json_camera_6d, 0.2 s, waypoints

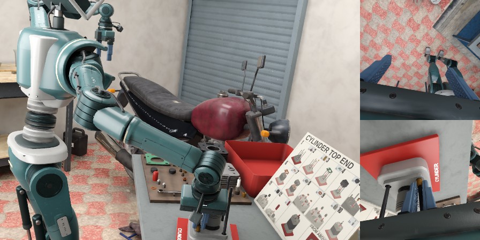R 49 267 994, -9 76 64, -99 -12 1, 11. L -358 -300 1806, -11 96 26, 56 28 -78, 110. Base. Camera 592, 12 -96 -26
{"right": {"position": [0.049, 0.267, 0.994], "rotation": [-0.081, 0.635, -0.768, -0.993, -0.117, 0.008], "gripper": 0.011}, "left": {"position": [-0.358, -0.300, 1.806], "rotation": [0.819, -0.056, 0.571, 0.562, 0.277, -0.779], "gripper": 0.110}, "base": [0.000, 0.000, 0.000]}

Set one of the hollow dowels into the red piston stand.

{"right": {"position": [0.049, 0.268, 0.994], "rotation": [-0.081, 0.620, -0.780, -0.993, -0.120, 0.007], "gripper": 0.000}, "left": {"position": [-0.358, -0.300, 1.806], "rotation": [0.819, -0.056, 0.571, 0.562, 0.277, -0.779], "gripper": 0.110}, "base": [0.000, 0.000, 0.000]}
